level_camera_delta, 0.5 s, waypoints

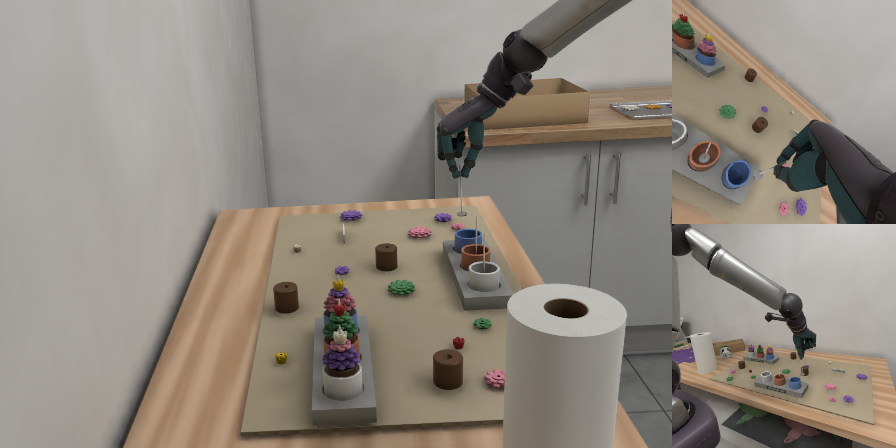R 205 401 1287, -1 100 0, -100 -1 0, 0, tips 15 39 124, 16 54 126, 6 44 72, -10 41 64, -21 39 58. Base. Camera 575, -2 36 93, 100 5 0

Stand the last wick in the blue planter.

R506516469500500499500t500502500i501497500m500500500r500500500l500500501 B500500500
